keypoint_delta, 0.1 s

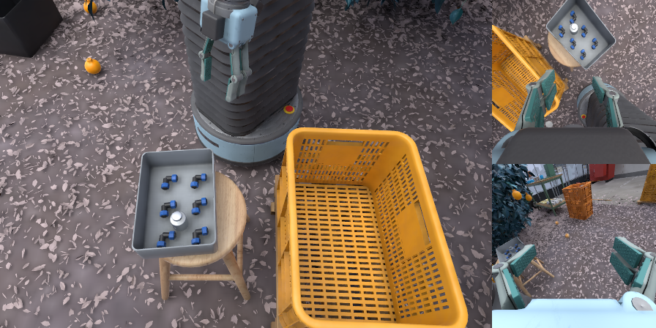R -372 453 1063, -58 29 -76, -73 23 64, 120. L -44 422 450, -15 97 -18, -78 0 63, 65. Camera 1247, 1 85 53, 100 -1 0

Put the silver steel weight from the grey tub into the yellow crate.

R500500500 L469488465492495484493493487
